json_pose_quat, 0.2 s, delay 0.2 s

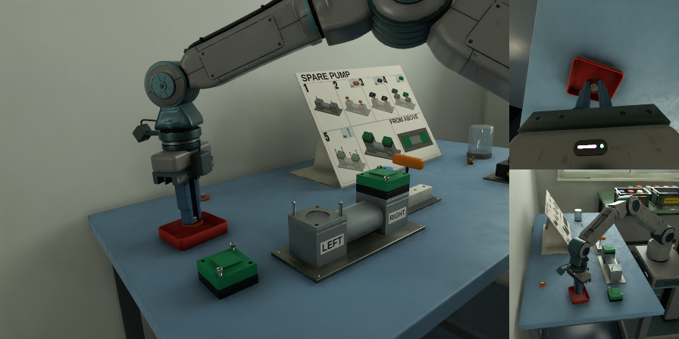R 600 350 40, 0 -2 -100, 54 -84 1, 13. Base. Camera 44 563 275, 82 -51 -26, -55 -83 -6
{"arm": {"position": [0.600, 0.350, 0.040], "rotation": [0.008, 0.959, 0.282, -0.003], "gripper": 0.013}, "base": [0.000, 0.000, 0.000]}

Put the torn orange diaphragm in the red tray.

{"arm": {"position": [0.600, 0.351, 0.020], "gripper": 0.000}}
